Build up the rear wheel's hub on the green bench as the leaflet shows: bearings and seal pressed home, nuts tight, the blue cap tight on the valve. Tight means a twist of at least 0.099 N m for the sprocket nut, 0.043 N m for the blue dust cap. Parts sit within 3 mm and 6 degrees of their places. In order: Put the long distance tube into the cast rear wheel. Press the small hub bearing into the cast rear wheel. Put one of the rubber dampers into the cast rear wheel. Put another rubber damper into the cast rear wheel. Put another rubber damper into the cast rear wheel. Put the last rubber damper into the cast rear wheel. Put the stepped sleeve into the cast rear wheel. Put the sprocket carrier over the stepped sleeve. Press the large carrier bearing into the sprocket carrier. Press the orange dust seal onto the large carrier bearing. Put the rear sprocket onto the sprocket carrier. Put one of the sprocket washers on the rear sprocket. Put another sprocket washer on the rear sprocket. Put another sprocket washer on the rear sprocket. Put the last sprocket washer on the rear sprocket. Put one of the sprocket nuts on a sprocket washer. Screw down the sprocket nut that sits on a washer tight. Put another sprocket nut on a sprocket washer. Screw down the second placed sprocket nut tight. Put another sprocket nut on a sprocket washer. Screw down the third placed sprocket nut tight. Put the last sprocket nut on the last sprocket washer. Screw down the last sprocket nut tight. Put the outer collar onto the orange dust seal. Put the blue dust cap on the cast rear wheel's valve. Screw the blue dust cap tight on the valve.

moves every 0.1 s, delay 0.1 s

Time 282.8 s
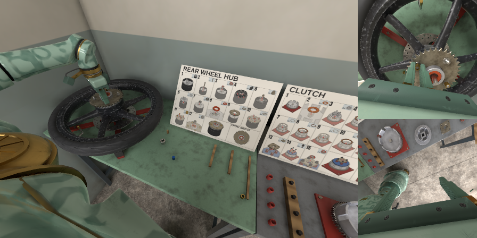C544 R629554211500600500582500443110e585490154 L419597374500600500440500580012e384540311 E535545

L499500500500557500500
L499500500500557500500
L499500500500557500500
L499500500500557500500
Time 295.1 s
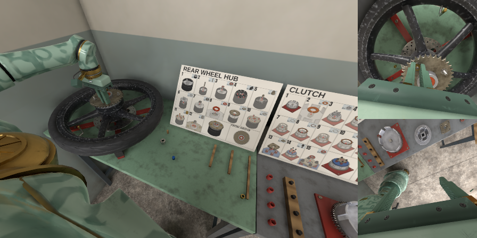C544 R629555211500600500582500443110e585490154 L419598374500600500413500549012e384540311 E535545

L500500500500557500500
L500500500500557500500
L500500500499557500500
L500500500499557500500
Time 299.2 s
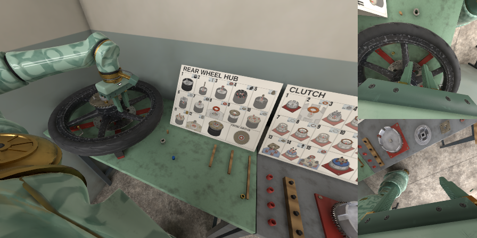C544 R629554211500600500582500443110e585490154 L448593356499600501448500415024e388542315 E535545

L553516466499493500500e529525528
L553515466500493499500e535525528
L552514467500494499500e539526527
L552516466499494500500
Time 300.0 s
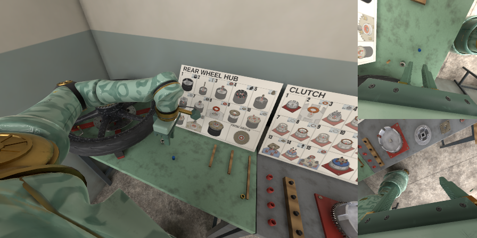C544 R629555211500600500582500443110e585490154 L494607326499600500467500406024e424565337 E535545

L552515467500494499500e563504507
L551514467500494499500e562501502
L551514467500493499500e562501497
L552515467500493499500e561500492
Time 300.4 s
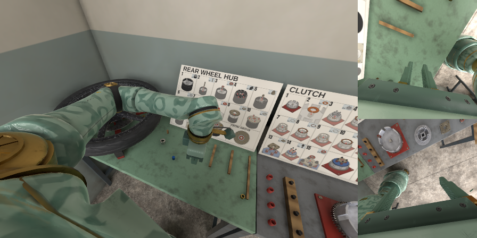C544 R629554211500600500582500443110e585490154 L517614311499600500477500403024e451568341 E535545

L551515467500493499500e559500486
L550515468500494499500e555500481
L548514470499495499500e550501478
L542513474499495499500
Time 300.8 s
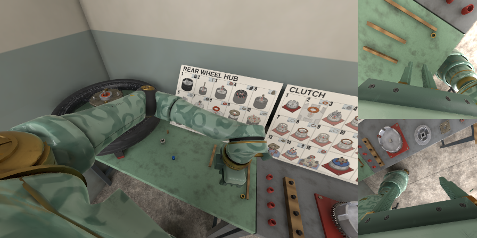C544 R629555211500600500582500443110e585490154 L539621297499600501487500401024e478568335 E535545

L532513480500495499500
L521512487e519504486
L512510494500498498500e510500493
L505507498e503500497
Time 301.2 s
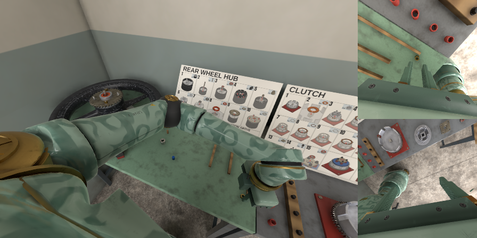C544 R629554211500600500582500443110e585490154 L554626287499600500493500400024e493569326 E535545

L501503500
hold
L500500501
hold
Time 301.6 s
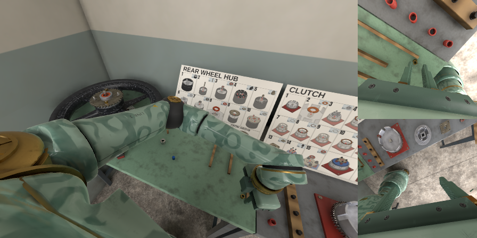C544 R629555211500600500582500443110e585490154 L555628287500600500494500400024e494569325 E535545

hold
hold
L500503502500496500500
L499507503500492500500
L499510503500493500500
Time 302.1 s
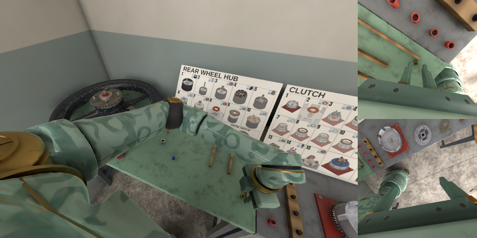C544 R629555211500600500582500443110e585490154 L555629287500600500499500400024e494570325 E535545

L499511502500495500500
L499510501
L499509500500499500496
L500505500500500500500
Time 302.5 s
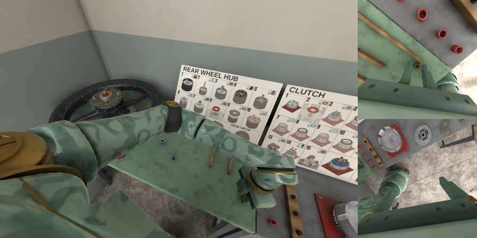C544 R629555211500600500582500443110e585490154 L555634288500600500505500400023e493573325 E535545

L500502500500500500487
hold
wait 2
L500499500
L500493500
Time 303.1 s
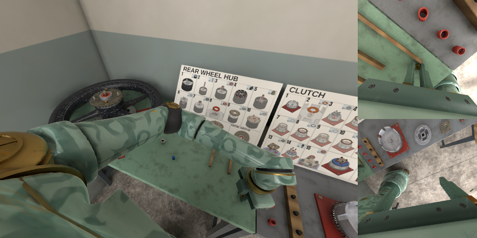C544 R629555211500600500582500443110e585490154 L555635288500600500505500400013e492574324 E535545

L498487500
L491483505500494500500
L482481511500485500500
L468482519500475500500
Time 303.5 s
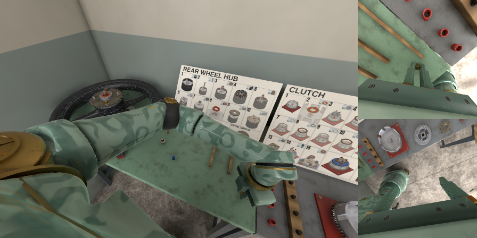C544 R629555211500600500582500443110e585490154 L552629290500600500512500401013e491571326 E535545

L456483526500466501500
L451484529499462501500e450495524
L449484530500460501500e447490522
L448484531500459501500
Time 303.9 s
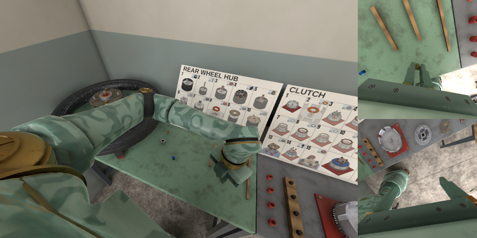C544 R629554211500600500582500443110e585490154 L534622301501600500559499420013e473570336 E535545

L448484531500459502500
L448484531500459502500
L448483531500459501500
L448484530500459501500
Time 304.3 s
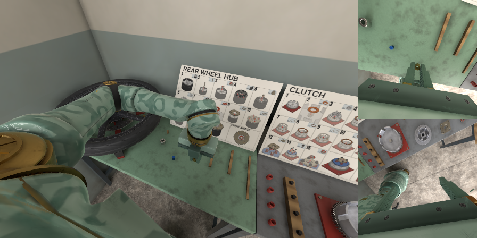C544 R629554211500600500582500443110e585490154 L511614315501600500595499469013e447567341 E535545

L448484531499459501500
L448484531500459501500
L448484531500459501500
L448483531500460501500
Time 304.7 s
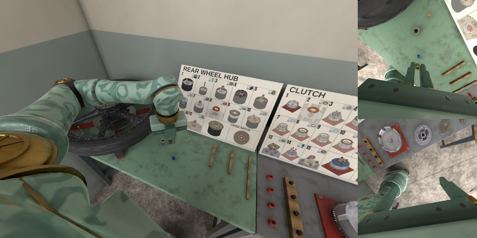C544 R629554211500600500582500443110e585490154 L489607328501600500595499531013e420562337 E535545

L448483531500459501500
L448484531500459501500
L448484532500459501500
L448483531500459501500
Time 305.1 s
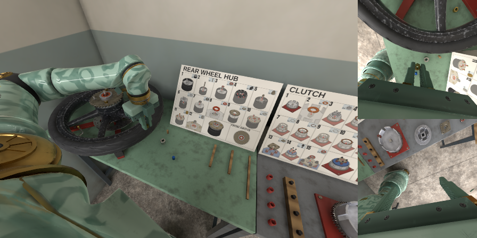C544 R629554211500600500582500443110e585490154 L466600342500600500559500581013e398552326 E535545

L448483531500460500500
L449483531500461500500
L448483531501461501500
L448485531501462501500
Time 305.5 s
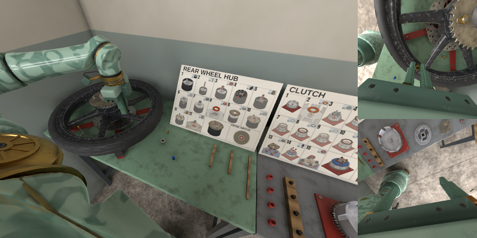C544 R629554211500600500582500443110e585490154 L444593356501600499502501600013e387540314 E535545

L448488531500462501500
L449492530500461501500
L450496530501460501500
L453502528501464501500
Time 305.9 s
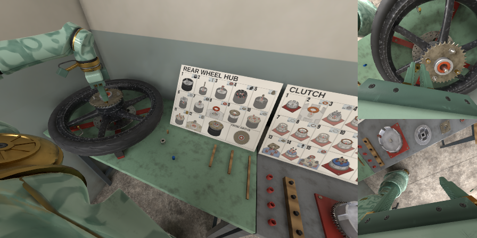C544 R629554211500600500582500443110e585490154 L422588370501600499445501583013e383535308 E535545

L456506525500469501500
L466508520500475501500
L476508515501480502500
L486507509501487502500
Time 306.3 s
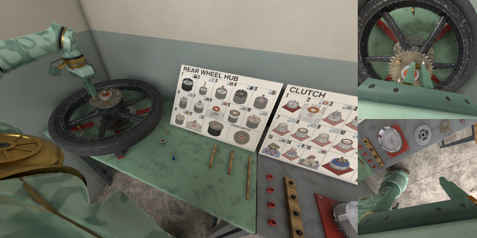C544 R629554211500600500582500443110e586490154 L404590380501600499414501551013e384537310 E535545

L495505504500493501500
L499503501500497500500
hold
hold
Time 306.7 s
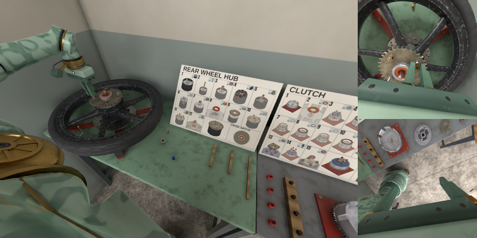C544 R629554211500600500582500443110e585490154 L402592382500600500409500542013e385538311 E535545

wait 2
L500502501
L500504501
L500504501
L500504500
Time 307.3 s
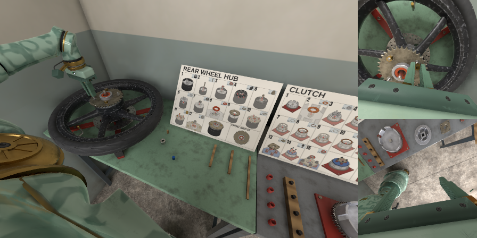C544 R629554211500600500582500443110e585490154 L402593382500600500409500542013e385538312 E535545

L500504500
L500504500
L500504500
L500503499
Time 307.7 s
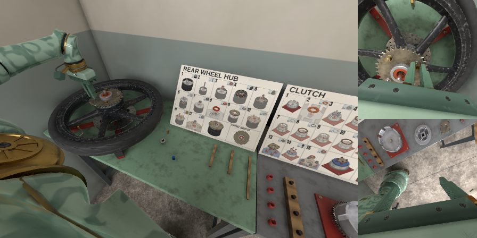C544 R629554211500600500582500443110e585490154 L402595382500600500409500542013e385539312 E535545

hold
hold
hold
hold
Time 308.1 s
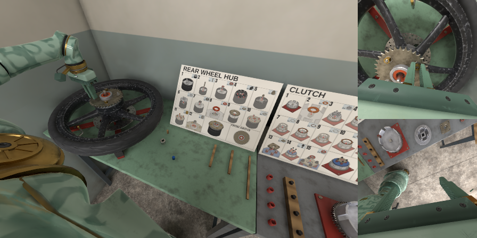C544 R629554211500600500582500443110e585490154 L402596382500600500409500542012e385539312 E535545

hold
hold
hold
hold
L500500500
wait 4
L500501500
hold
hold
L500501500500525500500
L499501500500550500500
L499501500500558500500
L499501500500558500500
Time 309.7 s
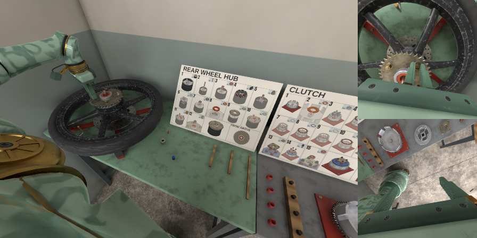C544 R629554211500600500582500443110e585490154 L402596382500600500431500572012e385538312 E535545

L499501500499559500500
L499501500499558500500e500503501
L499501500500558500500
L499501501500558500500
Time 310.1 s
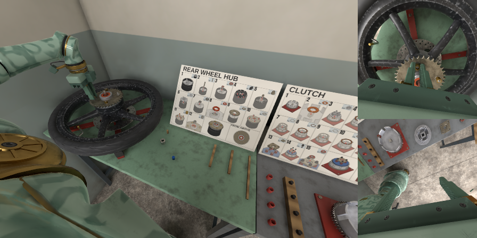C544 R629555211500600500582500443110e585490154 L402597382500600500512500599012e385538312 E535545

L499501501500558500500
L499501501500558500500
L499501501500558500500
L499501501500558500500
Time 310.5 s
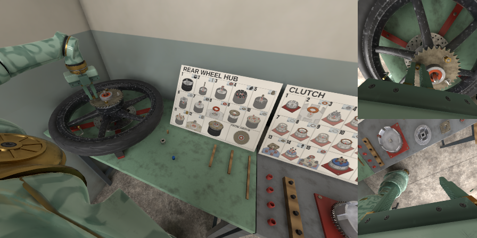C544 R629555212500600500582500443110e585490155 L402597382500600500585500553012e385538312 E535545

L499501501500558500500
L499501501500559500500
L500501501500558500500
L500501501500558500500e500503501
